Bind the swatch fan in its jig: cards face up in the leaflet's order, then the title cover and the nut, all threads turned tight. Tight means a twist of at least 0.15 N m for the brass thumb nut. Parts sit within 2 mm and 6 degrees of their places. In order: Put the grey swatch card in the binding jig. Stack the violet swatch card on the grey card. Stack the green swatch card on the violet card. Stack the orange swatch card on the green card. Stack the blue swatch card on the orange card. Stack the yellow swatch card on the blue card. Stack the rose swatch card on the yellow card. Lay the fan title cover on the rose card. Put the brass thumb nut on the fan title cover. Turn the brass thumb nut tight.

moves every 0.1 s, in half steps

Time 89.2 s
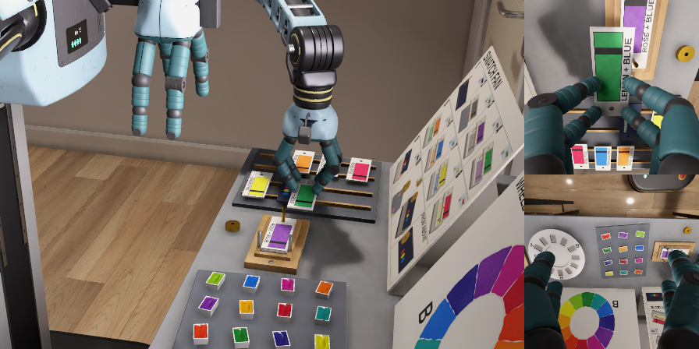C526 R472576441500600500516500599112t519434631i519566631m481566631r481434631e408552413 L516634507500600501402500520021t519519630i519482630m481482631r481519630e490561578

L431512436
L453516457
L471520478
L484518490
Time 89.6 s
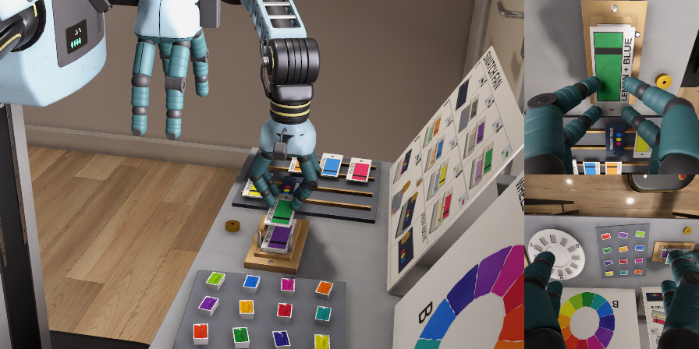C526 R472576441500600500516500599112t519434631i519566631m481566631r481434631e408552413 L509636500500600501402500520021t519519630i519482630m481482631r481519630e487563572

hold
hold
hold
hold
L499504501
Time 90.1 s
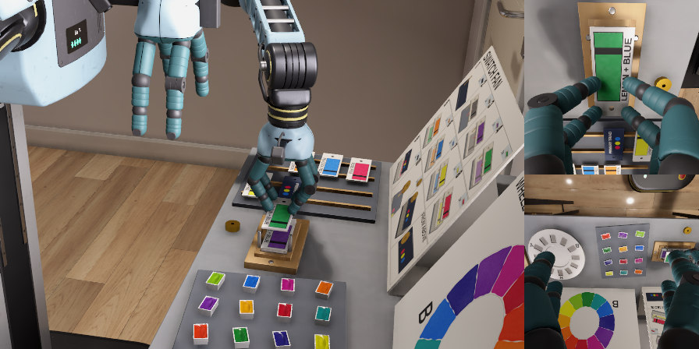C526 R472576441500600500516500599112t519434631i519566631m481566631r481434631e408552413 L508638500500600500402500520021t519519630i519482630m481482631r481519630e487564571

L499510501
L497516503
L497520503
L497522503
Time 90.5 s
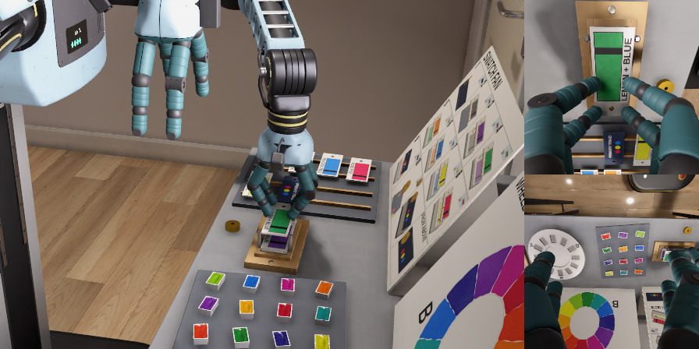C526 R472576441500600500516500599112t519434631i519566631m481566631r481434631e408552413 L508640500500600500402500520021t519519630i519482630m481482631r481519630e487565571

L500522503
L500514503
hold
hold
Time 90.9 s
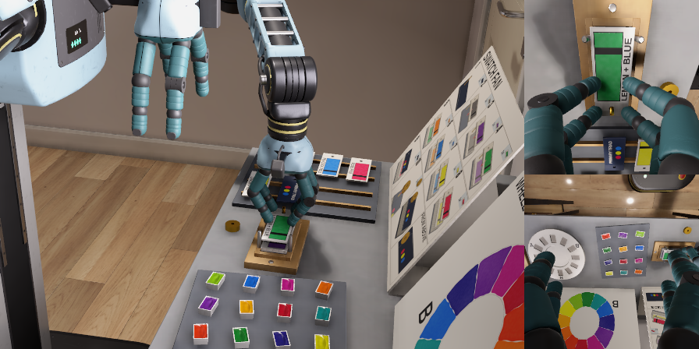C526 R472576441500600500516500599112t519434631i519566631m481566631r481434631e408552413 L508643500500600500402500520021t519519630i519482630m481482631r481519630e487567570

L497500503
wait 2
L499506501
L499514501
L499518501
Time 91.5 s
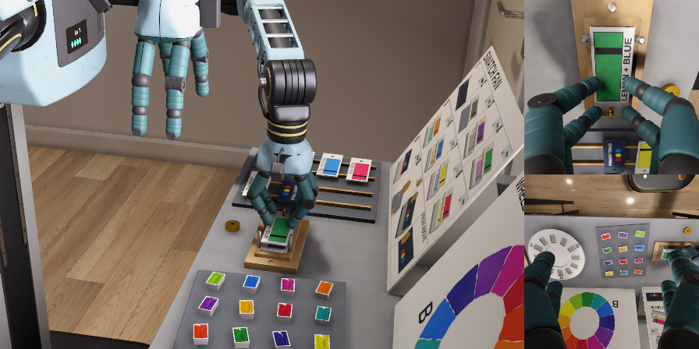C526 R472576441500600500516500599112t519434631i519566631m481566631r481434631e408552413 L508644500500600500402500520021t519519630i519482630m481482631r481519630e487567570

L499516501500498500500i500529485
Lt500487495i500522491m500521491r500479491
L497504503t500498499i500506498m500506498r500494498
Lt500506500i500494500m500494500r500506500
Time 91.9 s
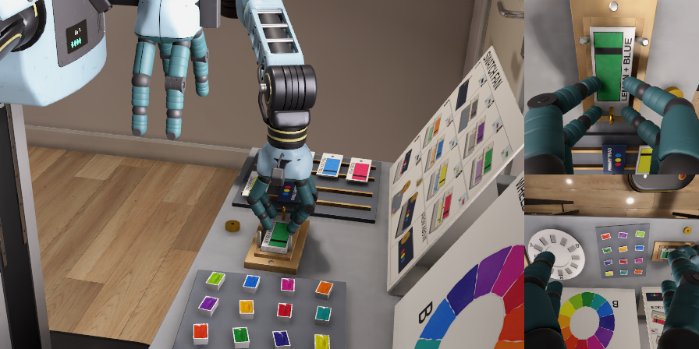C526 R472576441500600500516500599112t519434631i519566631m481566631r481434631e408552413 L508646500500600500402500519022t519519630i519482630m481482631r481519630e487568570

Lt500508501i500492501m500492501r500508501
Li500490501m500490501r500509501
Lt500503501i500491501m500491501r500504501
Li500496500m500496500r500501500
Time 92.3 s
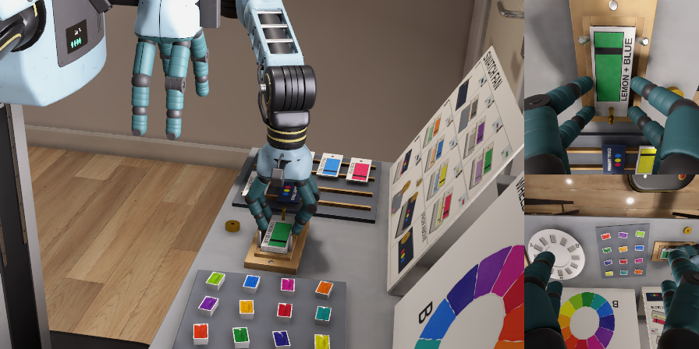C526 R472576441500600500516500599112t519434631i519566631m481566631r481434631e408552413 L508646500500600501402500519038t519526631i519472631m481473631r481527631e487568570

Li500501500m500500499
Li500502500m500502500
hold
hold
L499472501t500504500i500496500m500496500r500504500
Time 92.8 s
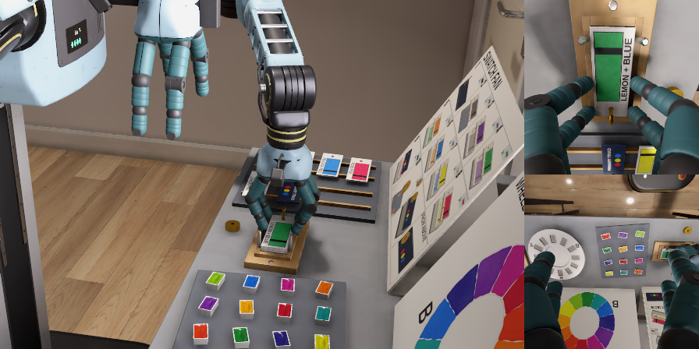C526 R472576441500600500516500599112t519434631i519566631m481566631r481434631e408552413 L508646500500600501402499519037t519526631i519474631m481474631r481526631e487568570

L500446508m500496500
L506430537
L512434573
L519452607
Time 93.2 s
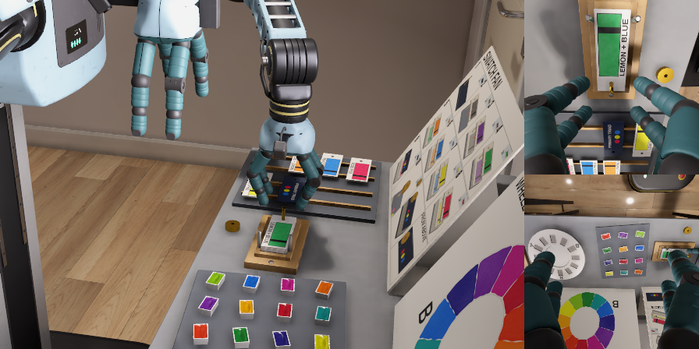C526 R472576441500600500516500599112t519434631i519566631m481566631r481434631e408552413 L510636506500600500402500519044t519530631i519470631m481470631r481530631e489563576

L523470628e524464616
L523484637e516470619
L523494640
L523500640
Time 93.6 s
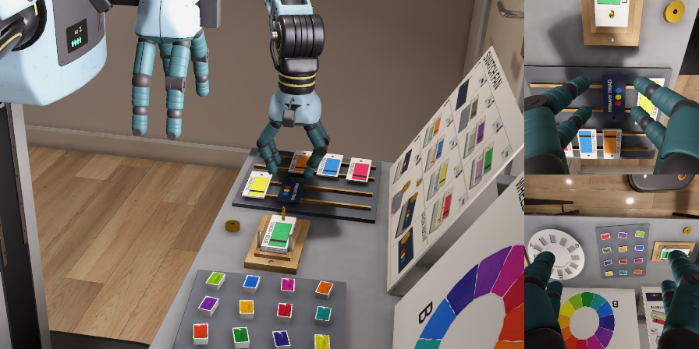C526 R472576441500600500516500599112t519434631i519566631m481566631r481434631e408552413 L513633527500600500402500519044t519530631i519470631m481470631r481530631e492557595

L525504641
L525510641
L525514641
L523520640
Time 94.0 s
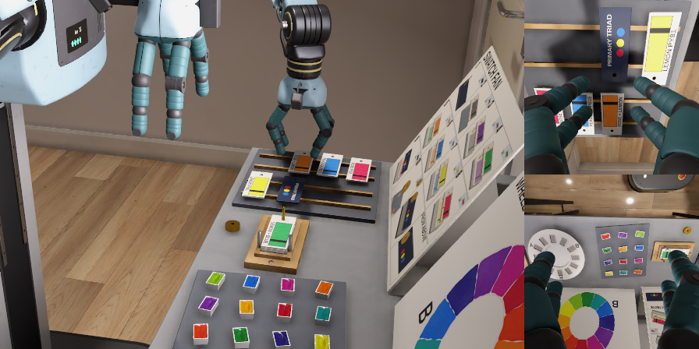C526 R472576441500600500516500599112t519434631i519566631m481566631r481434631e408552413 L518635549500600500402500519044t519530631i519470631m481470631r481530631e490557615

L522524635e466504595
L519526616500498500500
L514526592
L509526562
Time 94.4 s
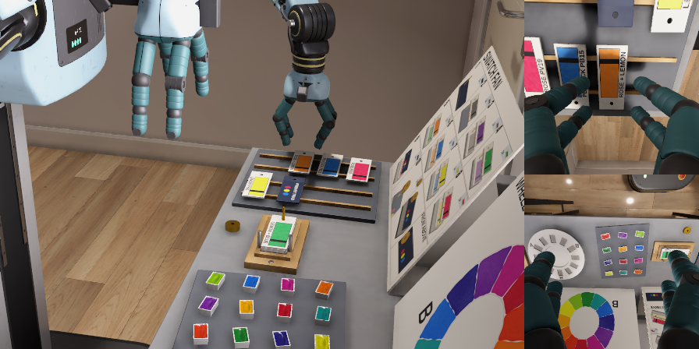C526 R472576441500600500516500599112t519434631i519566631m481566631r481434631e408552413 L521639567500600499402500518044t519530631i519470631m481470631r481530631e484558629

L505526538
L502518521
hold
L499502504
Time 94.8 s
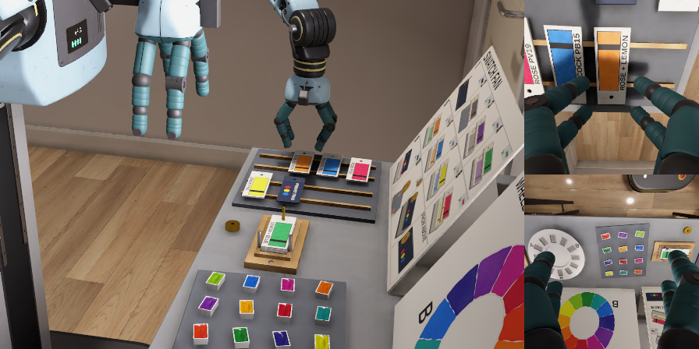C526 R472576441500600500516500599112t519434631i519566631m481566631r481434631e408552413 L521642571500600500402500518044t519530631i519470631m481470631r481530631e483559632

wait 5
L500500500
hold
hold
hold
L497516500
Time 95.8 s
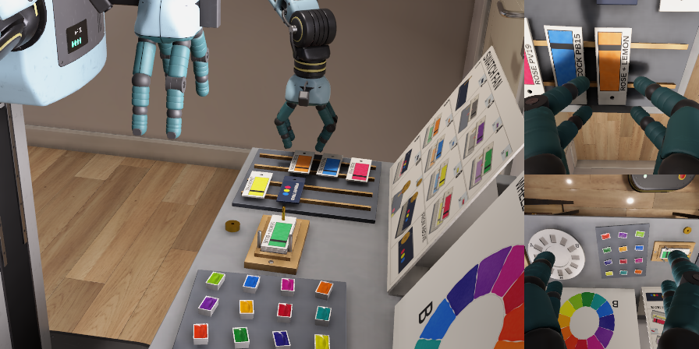C526 R472576441500600500516500599112t519434631i519566631m481566631r481434631e408552413 L522642571500600500402500518044t519530631i519470631m481470631r481530631e483559631

L496534501
L496540501
L499534501
L499520501
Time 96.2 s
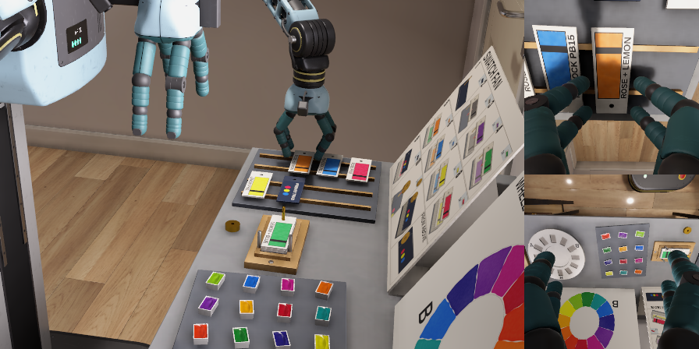C526 R473576441500600500516500599112t519434631i519566631m481566631r481434631e408552413 L521647571500600500402500518044t519530631i519470631m481470631r481530631e484562630

hold
hold
Lt500494500i500506500m500506500r500494500
Lt500488500i500512500m500512500r500488500
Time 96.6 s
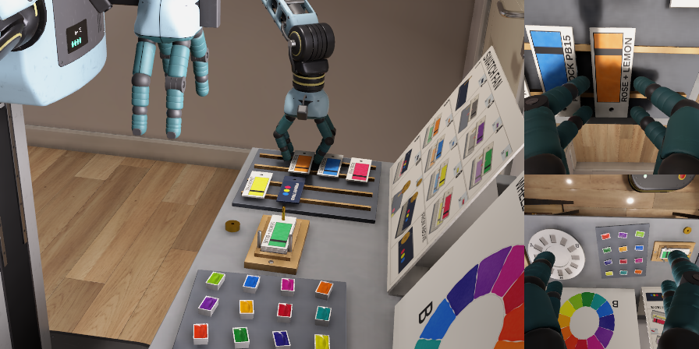C526 R472576441500600500516500599112t519434631i519566631m481566631r481434631e408552413 L521649571500600500402500518042t519529631i519471631m481471631r481529631e484562630

Lt500488500i500512500m500512500r500488500
Lt500497499i500505499m500505499r500495499
Lt500496498i500507498m500507498r500493498
Lt500492497i500512496m500512496r500489496
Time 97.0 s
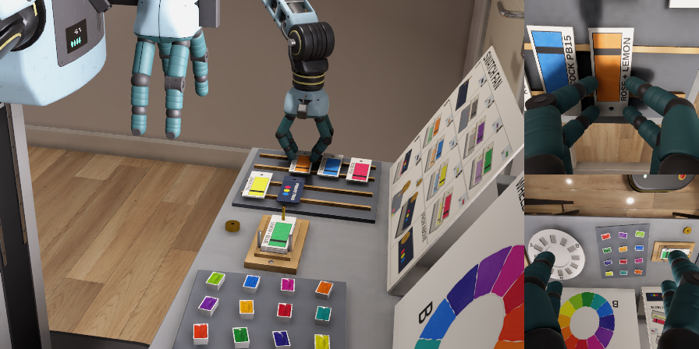C526 R472576441500600500516500599112t519434631i519566631m481566631r481434631e408552413 L521648571500600500402500518025t519521631i519479631m481479631r481520631e484562630

Lt500491498i500512497m500512497r500489497
Li500511497m500511497r500488497
Lt500492498i500513496m500513496r500487496
Lt500491497i500514495m500514495r500486495
Lt500490497i500515495m500515495r500485495
L499496501t500489496i500517494m500517494r500483494
L499484501
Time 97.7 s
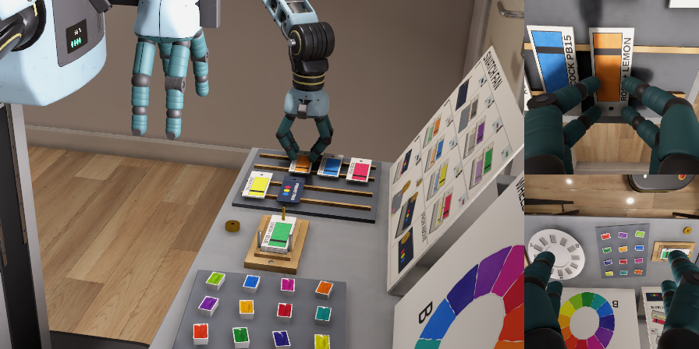C526 R472576441500600500516500599112t519434631i519566631m481566631r481434631e408552413 L521648571500600500402500518021t519518630i519481631m481481631r481519631e484562630

L497470492t500488495i500519492m500519492r500481492
L494456477t500487495i500520492m500521492r500480492
L488448452t500486495i500522491m500522491r500479491
L483448422t500485494i500523490m500523490r500477490
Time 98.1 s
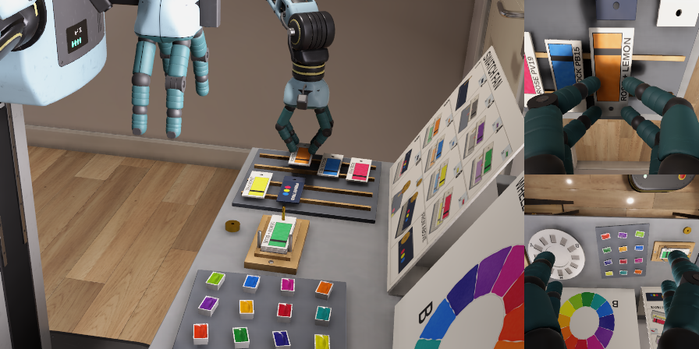C526 R472576441500600500516500599112t519434631i519566631m481566631r481434631e408552413 L521641566500600500402500518021t519518630i519481631m481481631r481518631e484560629

L479452398t500484494i500524489m500524489r500476489e529474427
L476460382500502500500i500525488m500525488r500475488
L475468376t500483493i500526488m500527488r500474488
L473476373t500482493i500528487m500528487r500473487
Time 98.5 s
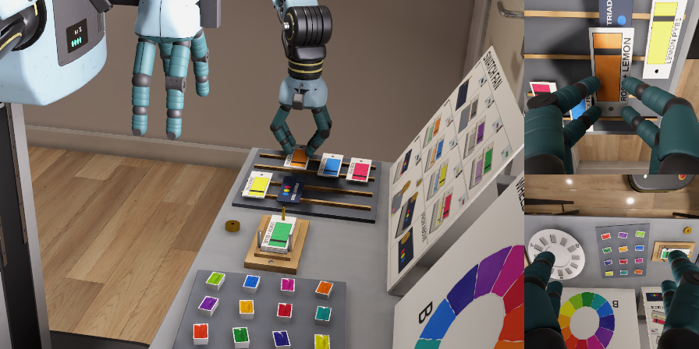C526 R472576441500600500516500599112t519434631i519566631m481566631r481434631e408552413 L517635547500600501402500519021t519518630i519481631m481481631r481518631e489556617

L471482372t500481492i500529486m500529486r500472486
L471488372t500480491i500530485m500530485r500471485
L471492372
L473496370
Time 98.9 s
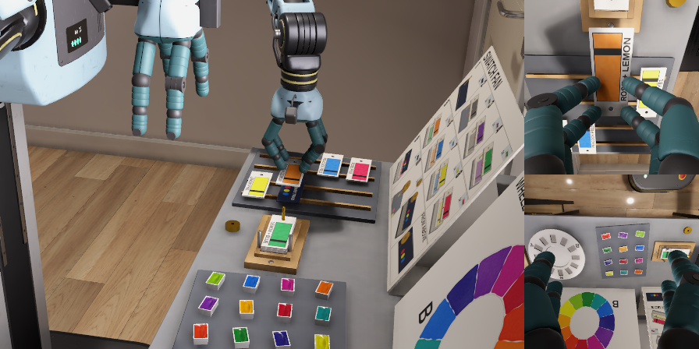C526 R472576441500600500516500599112t519434631i519566631m481566631r481434631e408552413 L513633526500600501402500519021t519518630i519481631m481481631r481518631e492557599

L471500372
L473504373499502499500
L476510387
L480512411
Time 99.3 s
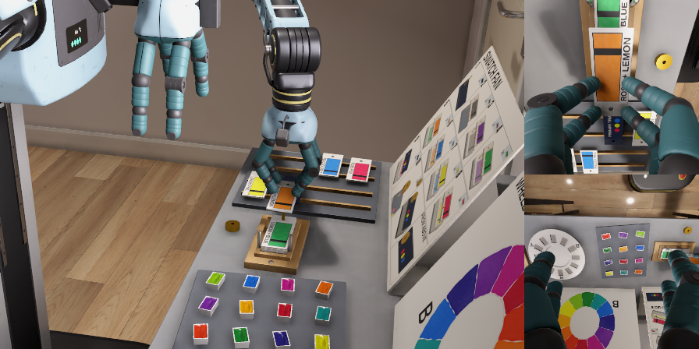C526 R472576441500600500516500599112t519434631i519566631m481566631r481434631e408552413 L509634506499600501402499519021t519518630i519481631m481481631r481518631e490561579

L486516439
L492518465
L496516485
hold
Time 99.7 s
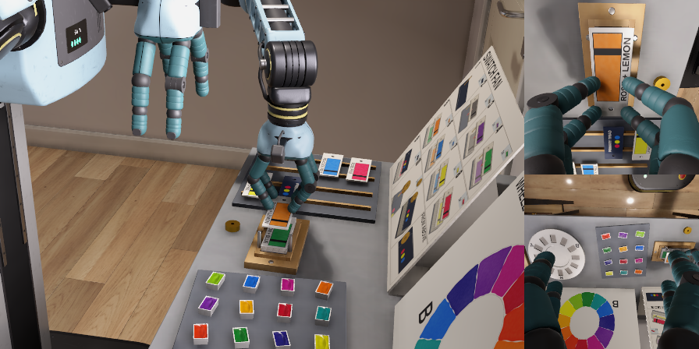C526 R472576441500600500516500599112t519434631i519566631m481566631r481434631e408552413 L508637499500600501402500520021t519518630i519481631m481481631r481518631e487564571

hold
hold
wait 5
L499504504
L499510504
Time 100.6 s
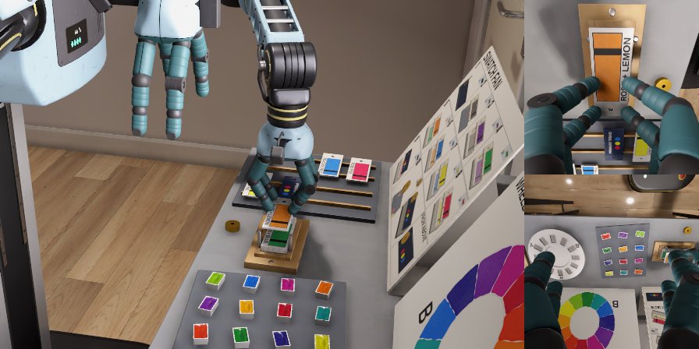C526 R472576441500600500516500599112t519434631i519566631m481566631r481434631e408552413 L508637499500600500402500520021t519518630i519481631m481481631r481518631e487564571

L499518504
L497520503
L499522501
L499520501
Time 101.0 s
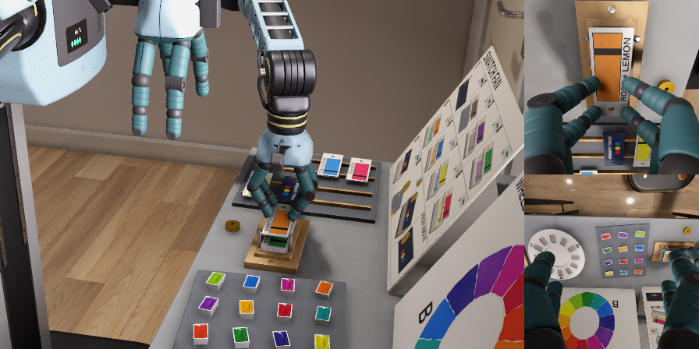C526 R472576441500600500516500599112t519434631i519566631m481566631r481434631e408552413 L508641500500600500402500520021t519518630i519481631m481481631r481518631e487566571

L499514501
L497508503
hold
hold
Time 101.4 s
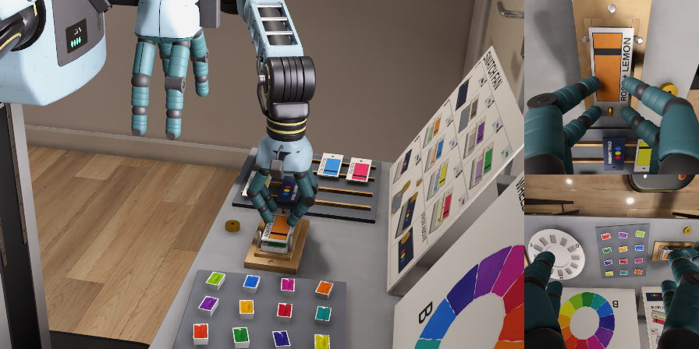C526 R472576441500600500516500599112t519434631i519566631m481566631r481434631e408552413 L508643499500600500402500520021t519518630i519481631m481481631r481518631e487567570

hold
hold
hold
L500504503
L500510503500500503500
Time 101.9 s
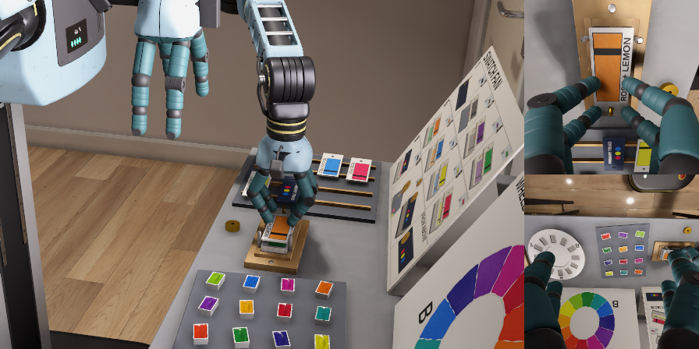C526 R472576441500600500516500599112t519434631i519566631m481566631r481434631e408552413 L508643500500600500402500520021t519518630i519481631m481481631r481518631e487567570

L499512501
L499512501r500470485
Lt500486494i500523490m500523490r500478490
Lt500498498i500506497m500506497r500494497
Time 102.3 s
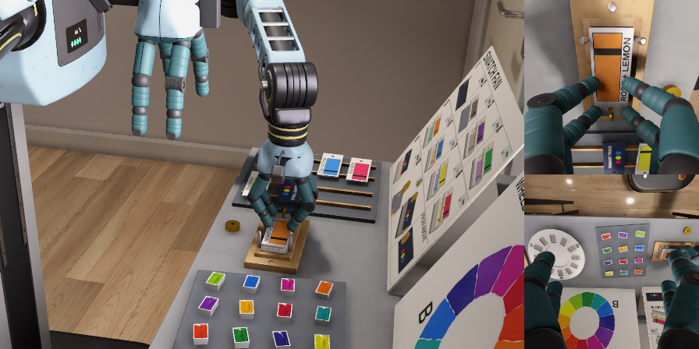C526 R472576441500600500516500599112t519434631i519566631m481566631r481434631e408552413 L508645499499600500402499520021t519518630i519481631m481481631r481518631e487568570

L497500503t500507501i500495500m500494500r500506500
Lt500508501i500493500m500492500r500508500
Lt500508501i500491501m500491501r500509501
Lt500503500i500494501m500493501r500505501
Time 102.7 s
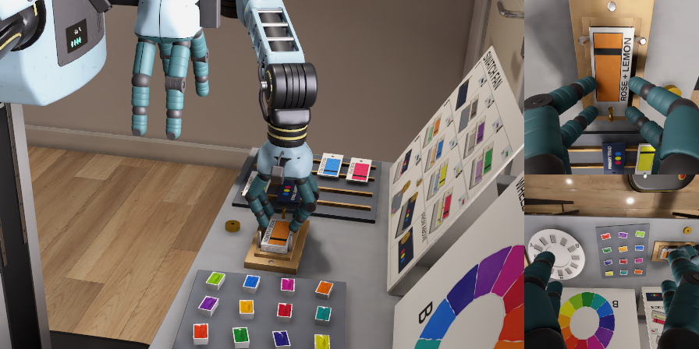C526 R472576441500600500516500599112t519434631i519566631m481566631r481434631e408552413 L508645500499600500402499520034t519525631i519476630m481475631r481525630e487569570

Li500498500m500498500
hold
Lm500501500
Lr500499500
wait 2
L499472501t500504500i500496500m500496500r500504500
L500446508
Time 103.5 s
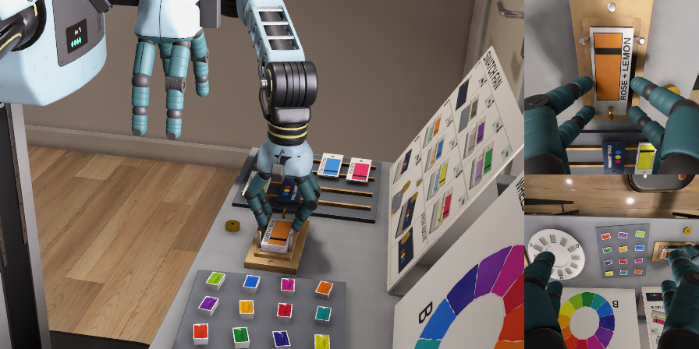C526 R472576441500600500516500599112t519434631i519566631m481566631r481434631e408552413 L508643499499600500402499520040t519528631i519472631m481472631r481527631e487568570

L513434538e515454539
L528440577
L541458607
L547474624500500500500
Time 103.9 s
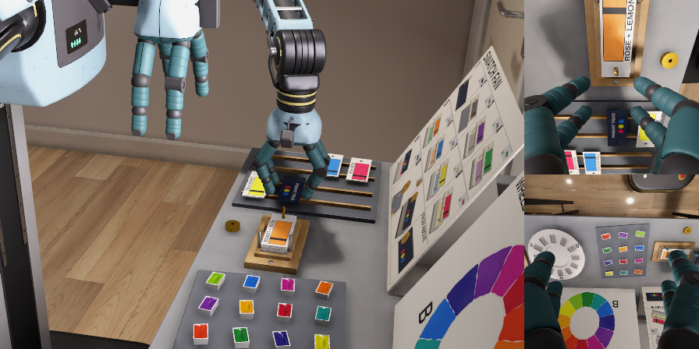C526 R472576441500600500516500599112t519434631i519566631m481566631r481434631e408552413 L513634511499600500402500520044t519530631i519470631m481470631r481530631e490561580

L550486632
L550494632
L550500635501502499500
L550506635
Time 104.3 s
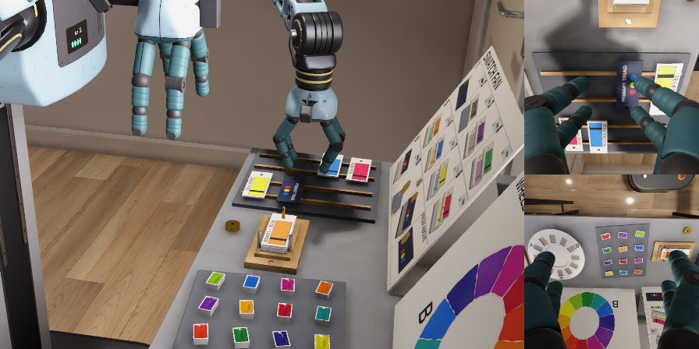C526 R472576441500600500516500599112t519434631i519566631m481566631r481434631e408552413 L521633532500600500402500520044t519530631i519470631m481470631r481530631e492558598

L550510635
L550514632e486502589
L550518632e484504579
L547522627e481508574
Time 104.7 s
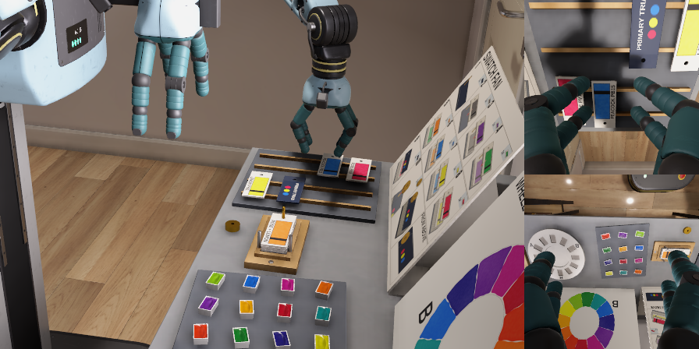C526 R472576441500600500516500599112t519434631i519566631m481566631r481434631e408552413 L529636553500600500402500521044t519530631i519470631m481470631r481530631e490559614

L541526610e484512557
L531528586
L521526559500502500500
L512524537
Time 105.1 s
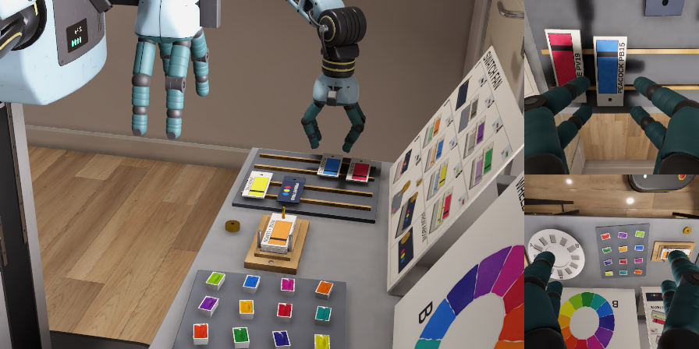C526 R472576441500600500516500599112t519434631i519566631m481566631r481434631e408552413 L534640567500600500402500521044t519530631i519470631m481470631r481530631e488561622

L506516520
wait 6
L497498500
hold
hold
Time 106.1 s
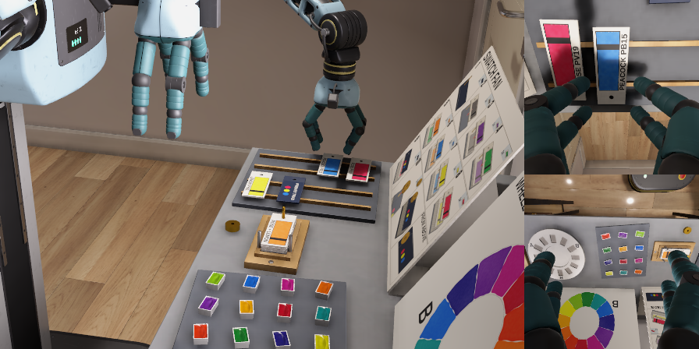C526 R472576441500600500516500599112t519434631i519566631m481566631r481434631e408552413 L535642568500600500402500522044t519530631i519470631m481470631r481530631e487562623

L497500500
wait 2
L499518501500498500500
L500534500
L500540500
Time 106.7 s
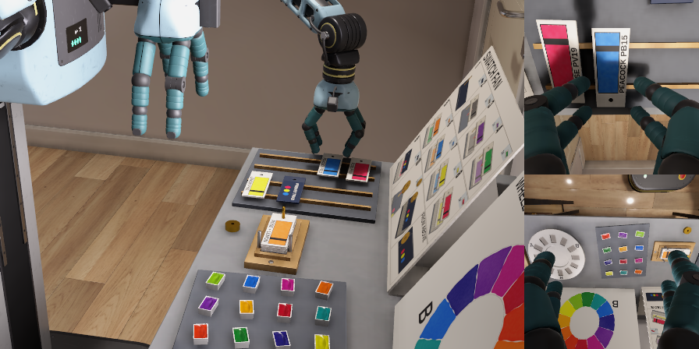C526 R472576441500600500516500599112t519434631i519566631m481566631r481434631e408552413 L535644568500600500402500521044t519530631i519470631m481470631r481530631e488563622

L501532501
L499520501
hold
hold
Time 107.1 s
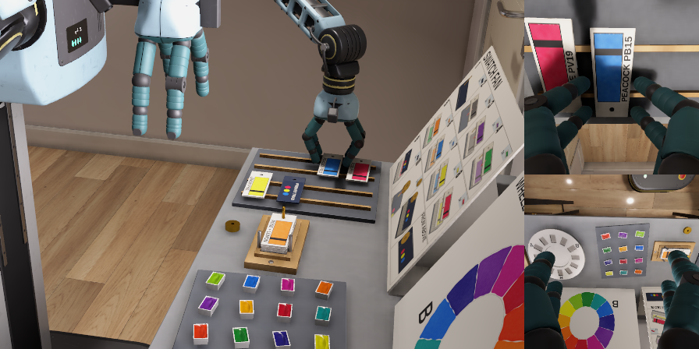C526 R472576441500600500516500599112t519434631i519566631m481566631r481434631e408552413 L535649568500600500402500521044t519530631i519470631m481470631r481530631e488565621

Lt500495500i500505500m500506500r500494500
Lt500488500i500511500m500512500r500488500
Li500511500m500512500r500488500
Lt500499500i500502500m500503499r500497499
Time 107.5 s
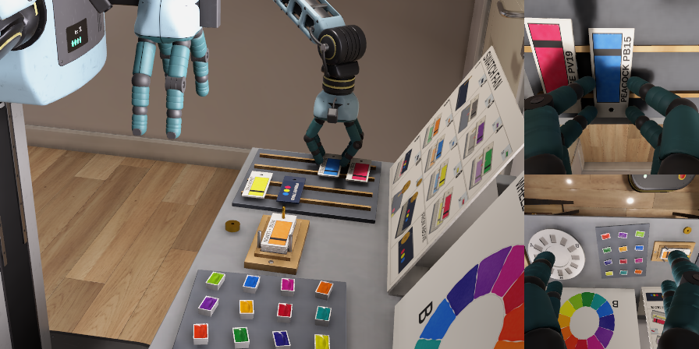C526 R472576441500600500516500599112t519434631i519566631m481566631r481434631e408552413 L535649568500600500402500521029t519522631i519477631m481477631r481523632e488565621

Lt500499498i500505498m500507497r500493497
Lt500494498i500510497m500511496r500488496
Lt500492498i500511497m500512497r500488497
Lt500493499i500510498m500511498r500489498
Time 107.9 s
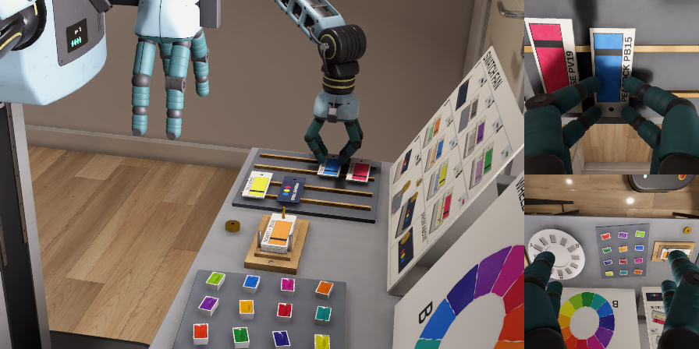C526 R472576441500600500516500599112t519434631i519566631m481566631r481434631e408552413 L535648568500600500402500521022t519519630i519481630m481481630r481519630e488565621

Lt500493499i500511497m500512497r500488497
Lt500492498i500513496m500513496r500486496
Li500514496m500515495r500485495
L499496501t500491497i500515495m500516494r500484494
L499484501t500490496i500517494m500517493r500483493
L494470494t500489496i500518493m500519493r500481493
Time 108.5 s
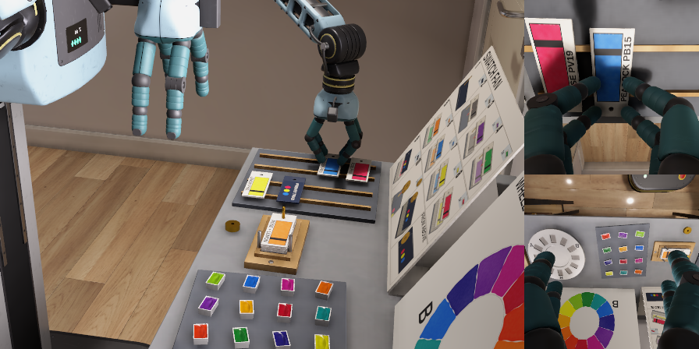C526 R473576441500600500516500599112t519434631i519566631m481566631r481434631e408552413 L535648568500600500402500521022t519519630i519481630m481481630r481519631e488565622

L488454480500498500500t500488496i500519492m500520492r500480492
L478448454t500487495i500520492m500521491r500479491
L468448424i500521491m500522490r500478490
L459452402t500486494i500523490m500524489r500477489e516476443
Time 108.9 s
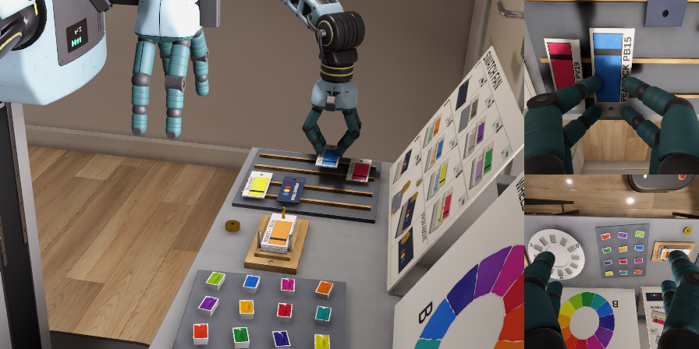C526 R472576441500600500516500599112t519434631i519566631m481566631r481434631e408552413 L533640562500600500402500520022t519519630i519481630m481481631r481518631e489561620

L452460386t500485494i500524490m500525489r500475489e519478426
L449468381t500484494i500525489m500526488r500474488
L447476379t500483493i500526488m500527487r500473487
L449482378i500527487m500528486r500472486
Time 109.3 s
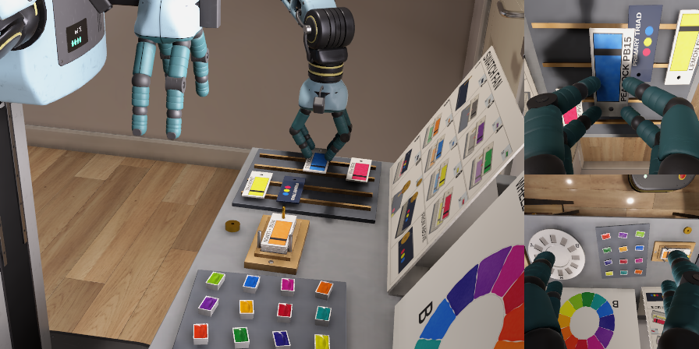C526 R472576441500600500516500599112t519434631i519566631m481566631r481434631e408552413 L525635543500600501402500520022t519518630i519481630m481481631r481518631e491558608

L449488378t500482492i500529486m500529485r500471485
L447492376
L446496378
L446498378
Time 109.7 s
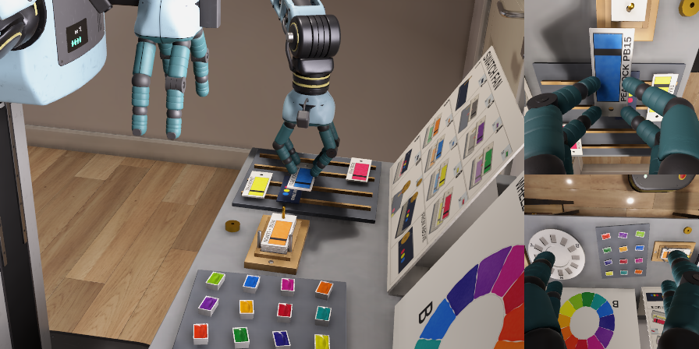C526 R472576441500600500516500599112t519434631i519566631m481566631r481434631e408552413 L517633522500600501402500520022t519518630i519481630m481481631r481518631e492559592

L447504379
L452510392
L462514413499498499500
L474514441
